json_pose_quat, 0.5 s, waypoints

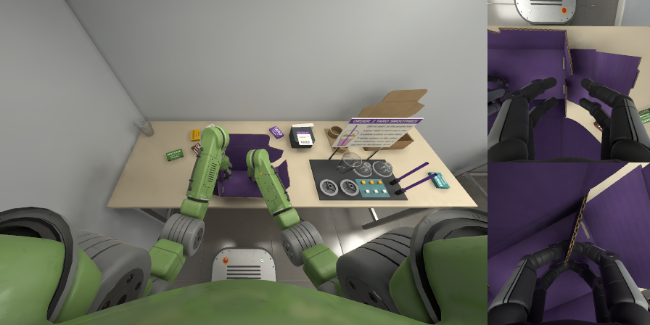R 492 -71 24, 19 -7 -98, -45 -89 -2, 0, tips 19 -6 145, 18 7 142, -18 5 145, -18 -4 145. L 467 115 118, 0 7 -100, 3 100 7, 37, tips 18 26 147, 18 -27 147, -18 -26 146, -18 26 147. Base. Head 0 57. Camera 98 1 787, 55 0 -84, 0 -100 0
{"right": {"position": [0.492, -0.071, 0.024], "rotation": [0.014, 0.967, -0.232, 0.100], "gripper": 0.000, "thumb": [0.019, -0.006, 0.145], "index": [0.018, 0.007, 0.142], "middle": [-0.018, 0.005, 0.145], "ring": [-0.018, -0.004, 0.145]}, "left": {"position": [0.467, 0.115, 0.118], "rotation": [0.001, 0.016, 0.999, 0.034], "gripper": 0.037, "thumb": [0.018, 0.026, 0.147], "index": [0.018, -0.027, 0.147], "middle": [-0.018, -0.026, 0.146], "ring": [-0.018, 0.026, 0.147]}, "base": [0.000, 0.000, 0.000], "head": [0.001, 0.995]}

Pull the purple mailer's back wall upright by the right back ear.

{"right": {"position": [0.492, -0.074, 0.011], "rotation": [0.015, 0.969, -0.230, 0.085], "thumb": [0.018, 0.022, 0.129], "index": [0.018, -0.027, 0.121], "middle": [-0.018, -0.033, 0.117], "ring": [-0.018, 0.033, 0.117]}, "left": {"position": [0.468, 0.116, 0.060], "rotation": [0.000, 0.016, 0.999, 0.034], "gripper": 0.022, "thumb": [0.018, 0.020, 0.147], "index": [0.018, -0.020, 0.147], "middle": [-0.018, -0.020, 0.146], "ring": [-0.018, 0.020, 0.147]}}
